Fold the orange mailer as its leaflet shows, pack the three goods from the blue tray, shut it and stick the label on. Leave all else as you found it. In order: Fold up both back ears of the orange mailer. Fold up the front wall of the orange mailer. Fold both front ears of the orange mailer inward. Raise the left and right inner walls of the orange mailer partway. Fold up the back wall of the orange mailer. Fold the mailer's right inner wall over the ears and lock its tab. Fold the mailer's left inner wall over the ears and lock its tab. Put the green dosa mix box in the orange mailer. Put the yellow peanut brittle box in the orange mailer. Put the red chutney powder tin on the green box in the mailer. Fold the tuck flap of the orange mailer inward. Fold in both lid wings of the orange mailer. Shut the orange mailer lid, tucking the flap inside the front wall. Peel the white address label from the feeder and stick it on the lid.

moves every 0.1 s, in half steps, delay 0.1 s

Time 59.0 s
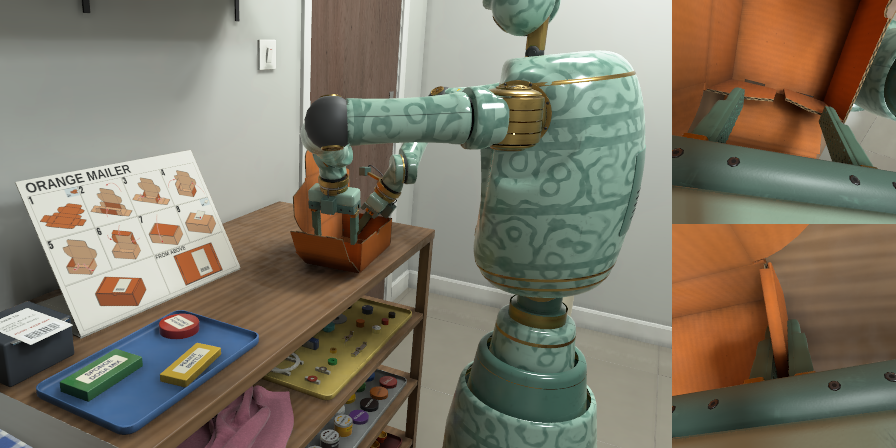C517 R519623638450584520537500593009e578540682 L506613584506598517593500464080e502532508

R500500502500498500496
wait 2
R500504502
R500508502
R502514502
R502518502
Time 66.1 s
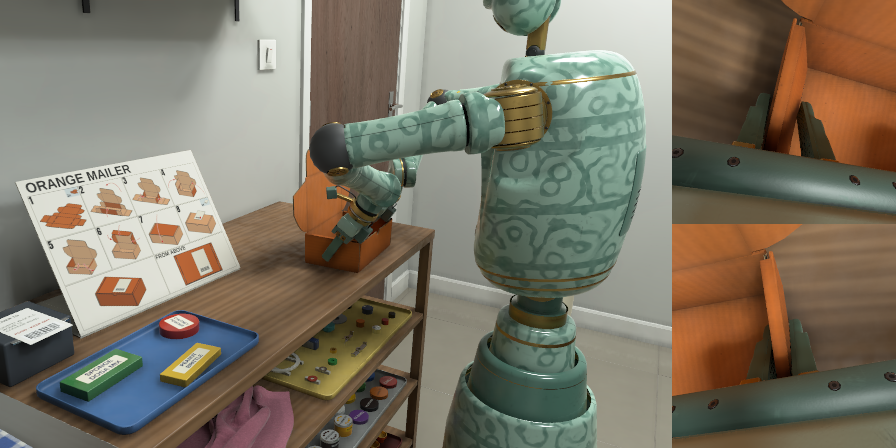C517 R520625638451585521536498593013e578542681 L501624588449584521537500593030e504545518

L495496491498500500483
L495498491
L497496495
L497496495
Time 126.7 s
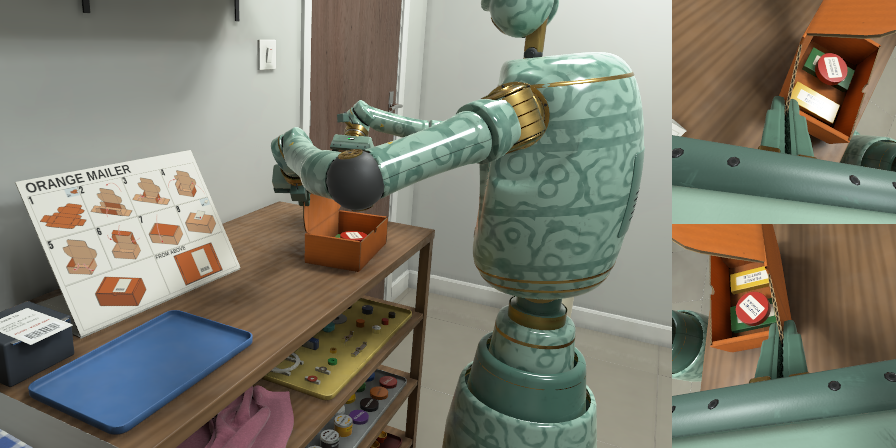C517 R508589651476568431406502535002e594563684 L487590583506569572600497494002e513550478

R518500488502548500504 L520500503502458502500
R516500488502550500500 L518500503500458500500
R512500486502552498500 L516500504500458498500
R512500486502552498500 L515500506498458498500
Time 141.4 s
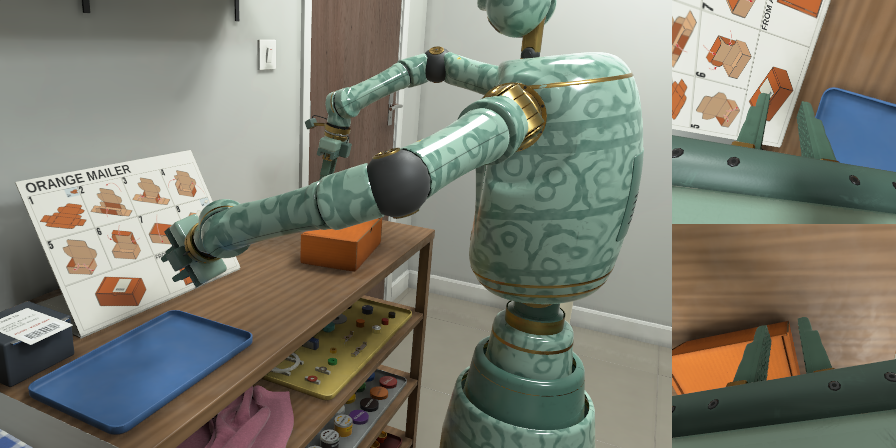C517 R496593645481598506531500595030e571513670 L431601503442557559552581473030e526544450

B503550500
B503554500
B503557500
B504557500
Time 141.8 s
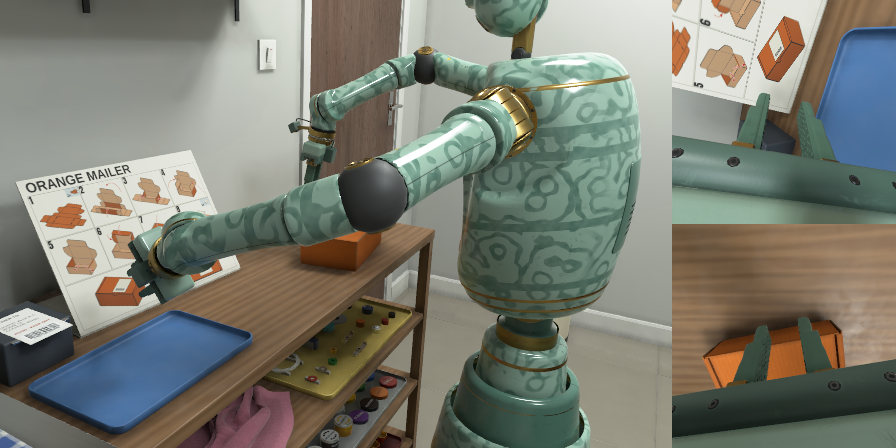C517 R486593627481598506531500595030e561513652 L421601485442557559552581473030e517544433

B504554500
B504552500
B503545500
B502539500
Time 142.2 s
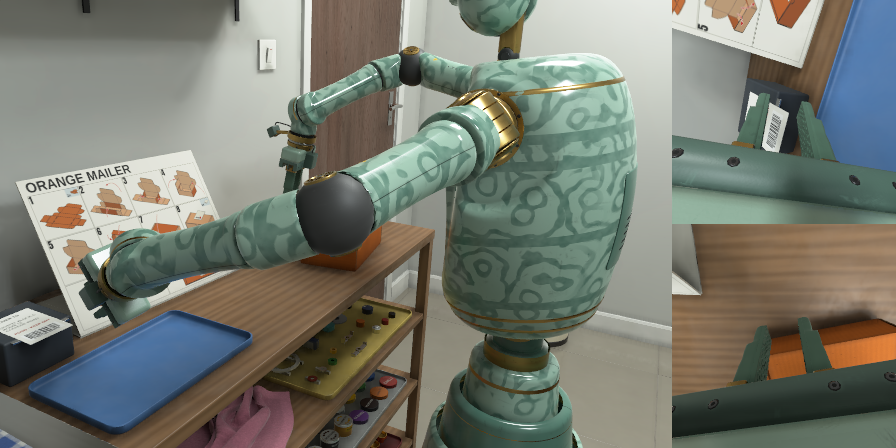C517 R475593607481598506531500595030e550513632 L410602465443557559552581473030e506544413

B501531500
B501522500
B501512500
hold
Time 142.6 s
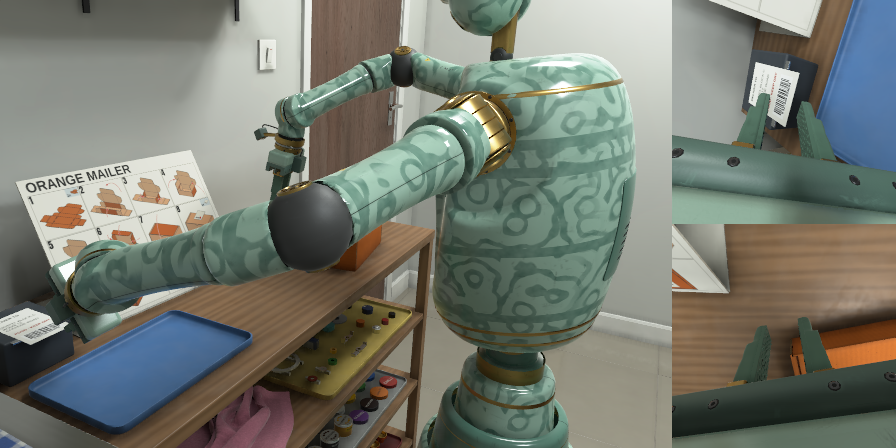C517 R469592596481598507532500595030e544513620 L404602455443557559552581473030e499544401

hold
hold
hold
L500502500502500502500
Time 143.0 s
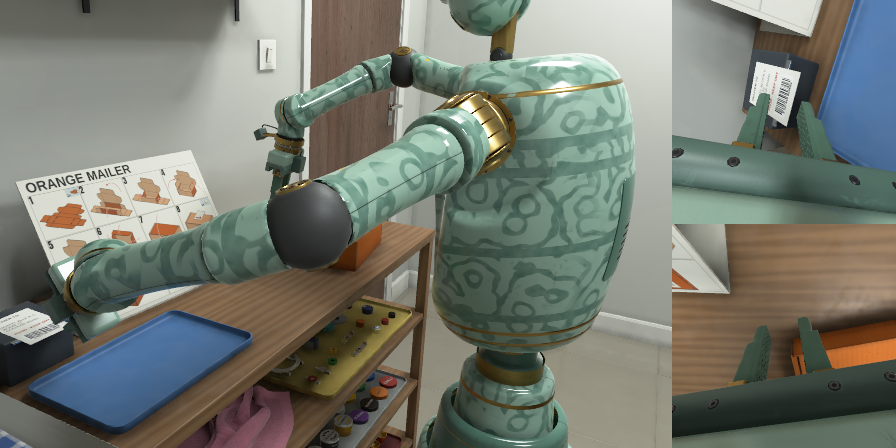C517 R469593597481598506532500595030e543513619 L404601455443557559552581473030e499544400

L497514504508500513500
L495528503514500526500
L494538499516500531500
L491538495516498533500
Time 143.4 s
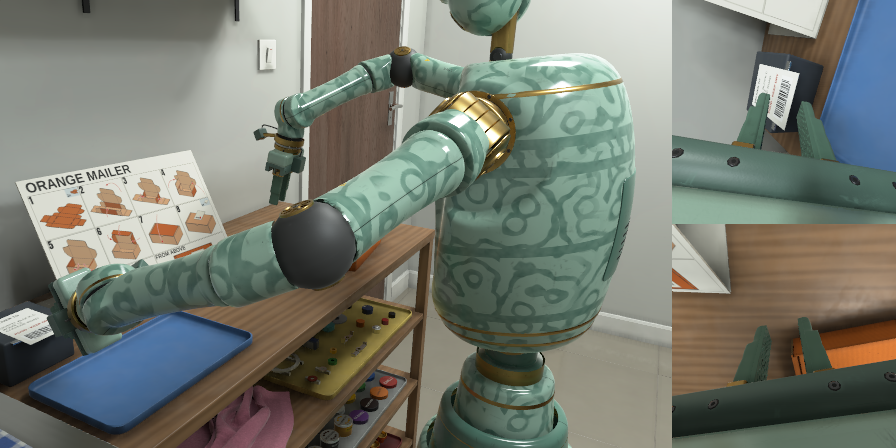C517 R469593597481598506532500595030e543513619 L403605456437546563542588478030e500549400

L482530499516498531500
L473524508512498526500
L465510517508498515500
L467504520503500507494
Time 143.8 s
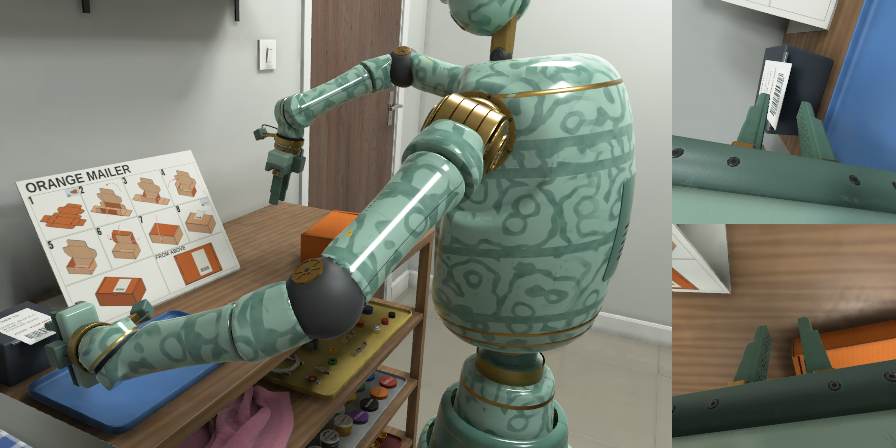C517 R469593596481598506532500595030e543513619 L399611457430526566524596487030e503568407

L480496513
L493496505500500500494
L500496500
L500496500500498500494
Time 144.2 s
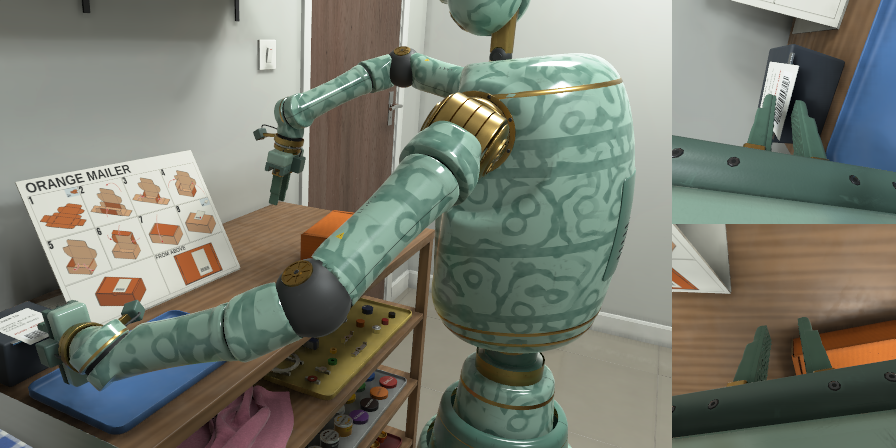C517 R469593596481598506531500595030e543513619 L395611459429525566523597488018e500570413

L500496500
L500494500500500500496
hold
L500498500500500500497
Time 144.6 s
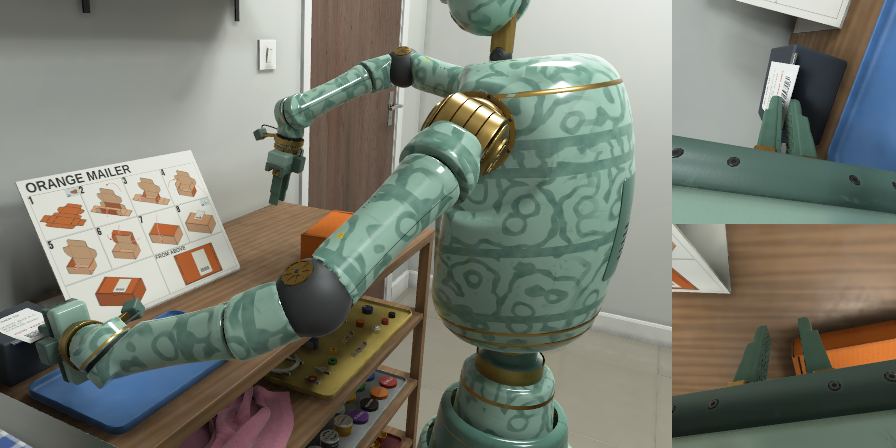C517 R469593596481598506532500595030e543513619 L395610459429525566523597488007e500570413

hold
hold
L502486500
L500466500
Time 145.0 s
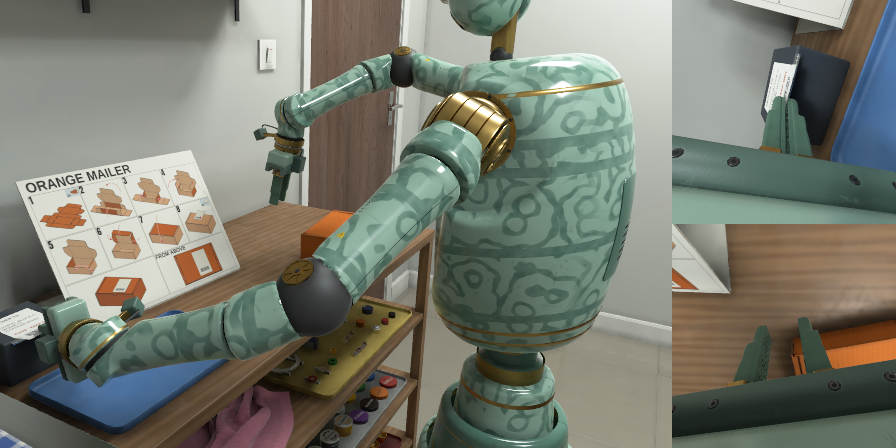C517 R469593596481598506532500595030e543513619 L395610459429524566522597488001e500570413

L500446500
L502436500
L505436505
L514442512
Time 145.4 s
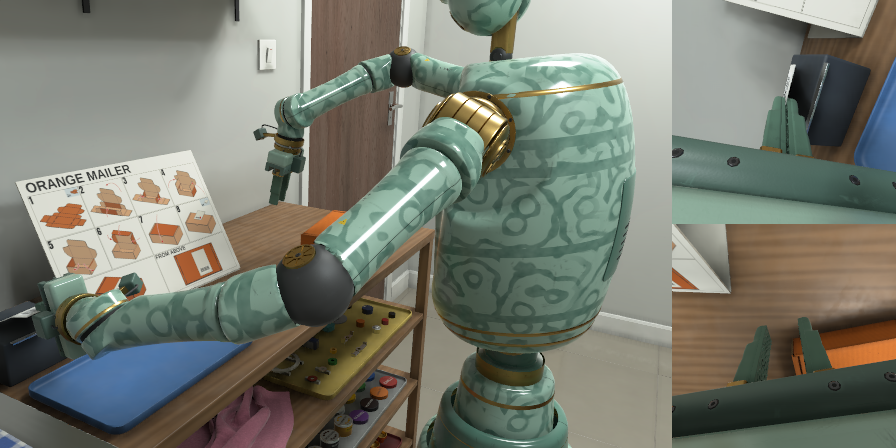C517 R469593596481598506532500595030e543513619 L395599459429525566523597488000e500564408

L540460532
L566478550500498500500
L579490558
L582492562500498502500
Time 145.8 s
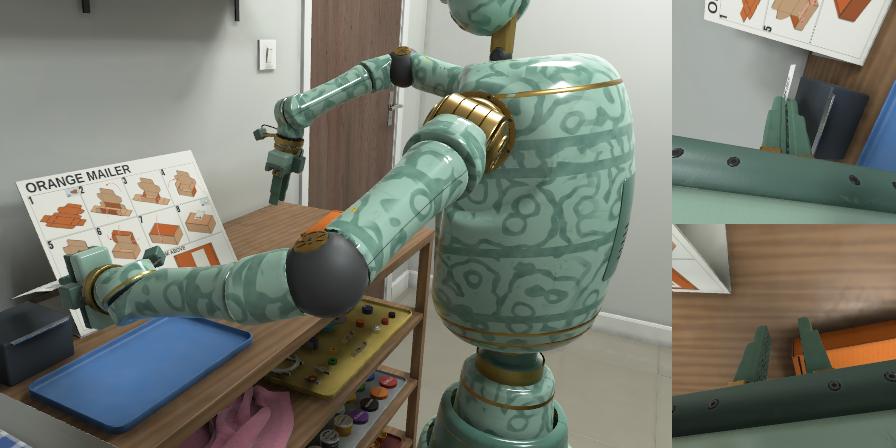C517 R469593596481598506532500595030e543513619 L404592467428525565524596488000e504558401

L580492566500498502500
L577492572500498500500
L575494581502498500500
L576498592502496500500
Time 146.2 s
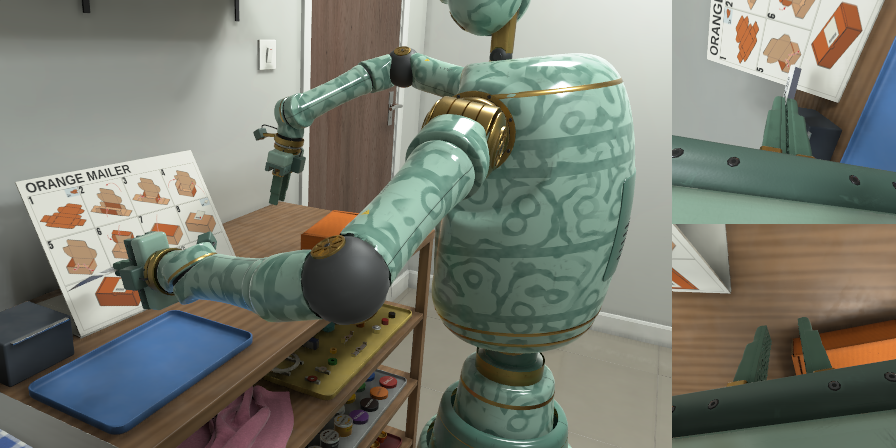C517 R469593596481598506532500595030e543513619 L420591481427525563524596489000e509557397

L573498595
L573496597500498500500
L571498595500498500500
L571498595500496500500
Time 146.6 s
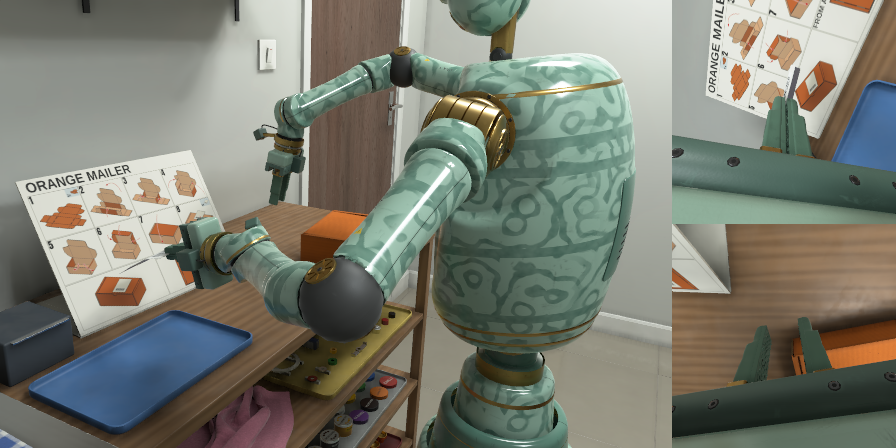C517 R469593596481598506532500595030e543513619 L435591501425525562524597490000e508565402

L572498593
L572498593500496500500
L566500590
L560500587500498500500
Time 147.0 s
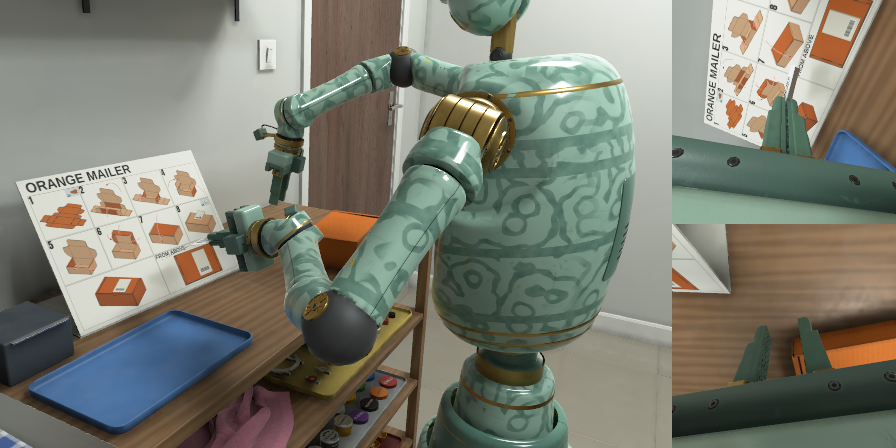C517 R469593596481598506532500595030e543513619 L450591520424525560524597490000e508581416

L557502585500498500500
L555504583500496500500
L555502583500496500500
L555500583500496500500
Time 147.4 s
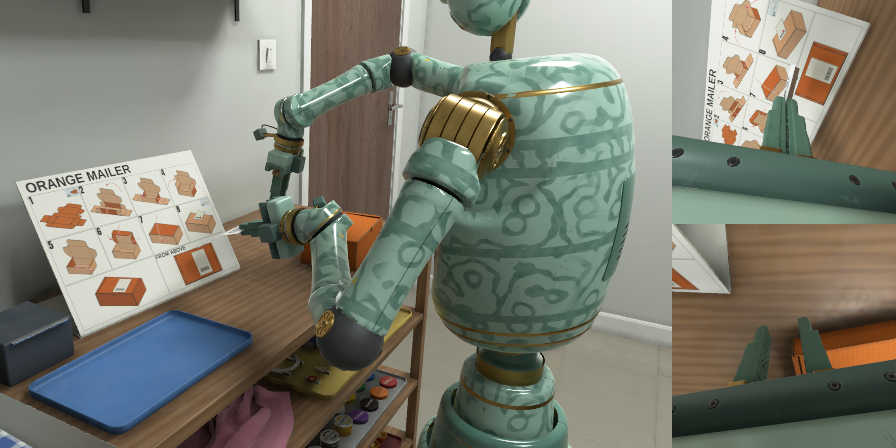C517 R469593596481598506532500595030e543513619 L461591538422525558524597491000e512594435

L557502583
L557502585500498500500
L559502585500498498500e533516594
L557502583500496498500e534508590
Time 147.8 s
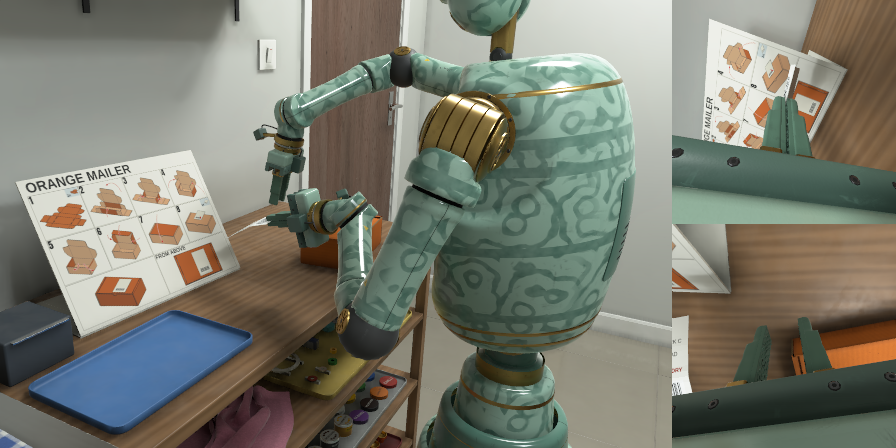C517 R469593596481598506532500595030e543513619 L472592556421525556524597491000e520602455

L555502583e536504588
L553502578500498500500e537500582
L535500549
hold
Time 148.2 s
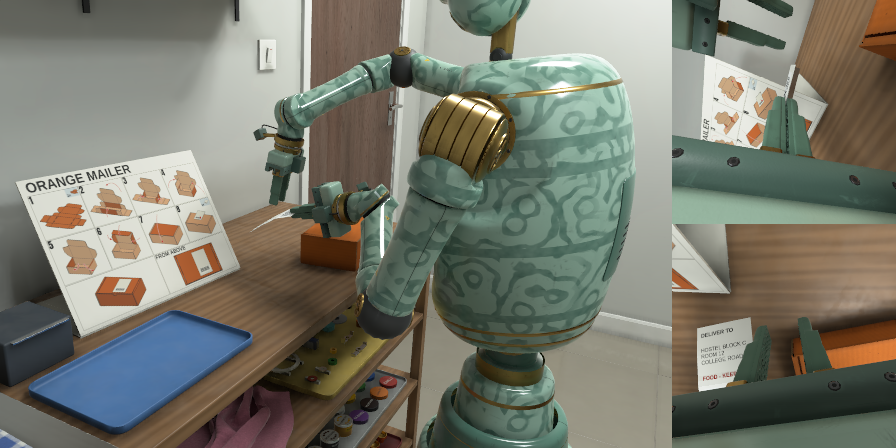C517 R469593597481598506532500595030e543513619 L483592573420525554525597492000e527603473

hold
hold
L500500500
hold
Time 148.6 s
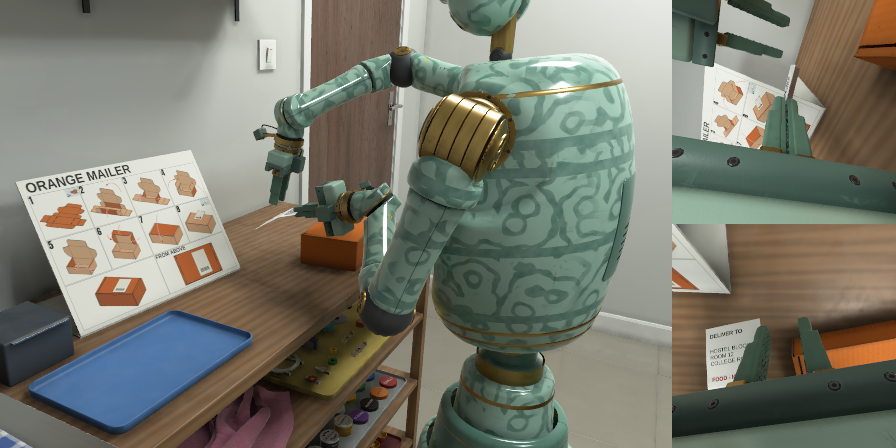C517 R469593596481598506532500595030e543513619 L484592573420525554525597492000e528603476

B499498500
B498492500
B495483500
B492474500
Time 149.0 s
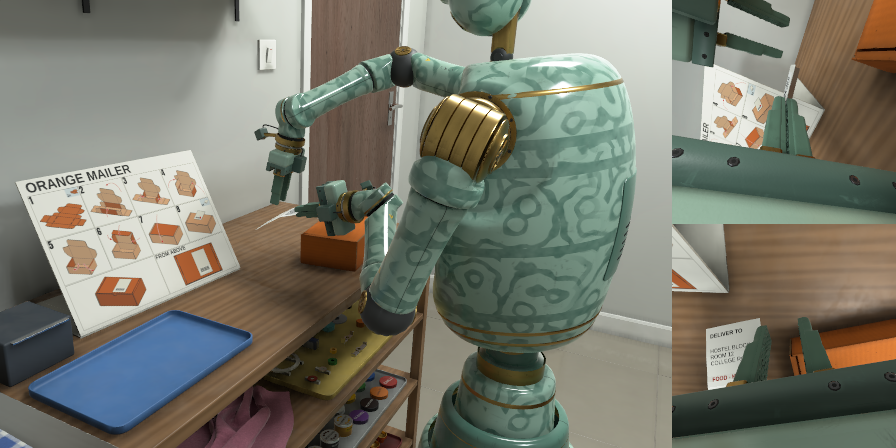C517 R470593598481598506532500595030e544513620 L485592574420525555525597492000e529603477

B490467500
L504498501 B489461500
B487455500
B486452500
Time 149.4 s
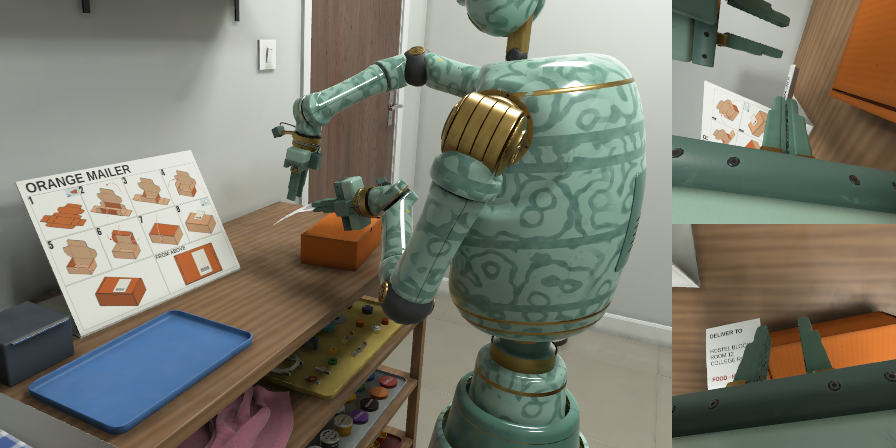C517 R480593609481598506532500595030e553513630 L495592586420525555525597492000e537603487

B485452500
B486452500
B486454500
B488459500
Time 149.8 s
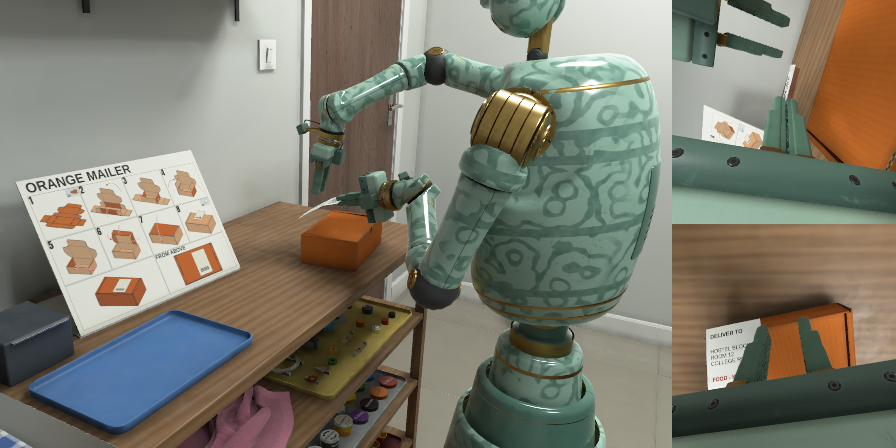C517 R494592625481598506532500595030e567513646 L509592602420525555525597492000e551603502

B489465500
B492472500
B494479500
B497489500
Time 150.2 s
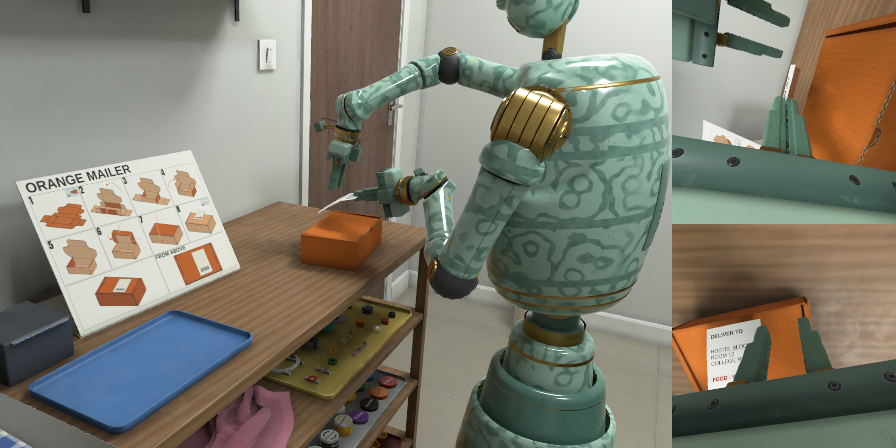C517 R504592636480598506531500595030e577513658 L519592613420525554525597492000e562603514

hold
hold
hold
hold
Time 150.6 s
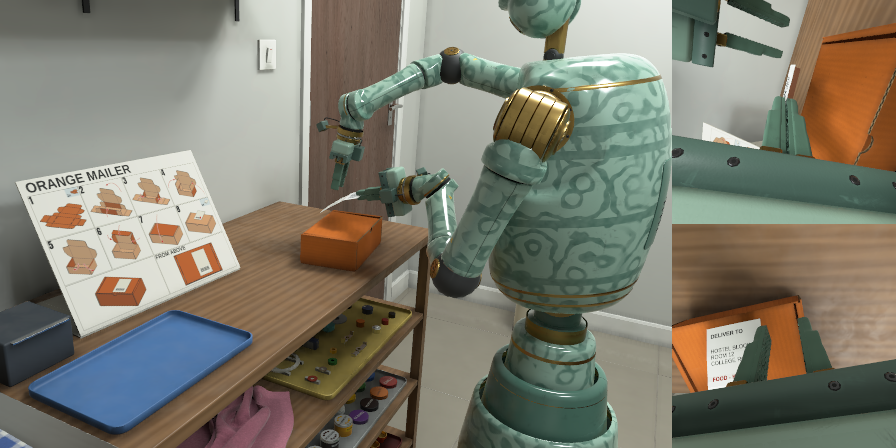C517 R505593637481598506531500595030e579513660 L520592613420525554525597492000e564603516

hold
hold
hold
R496508473 L505522497
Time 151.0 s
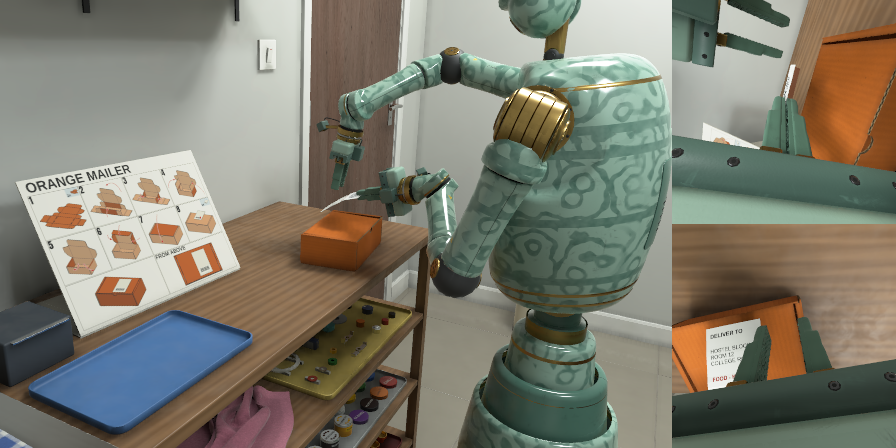C517 R505593637481598506532500595030e579513660 L520592614420525555525597492000e564603516

R491516446 L509542495
R490520432 L509548495
R489520434 L508540497
R490532446 L510534497
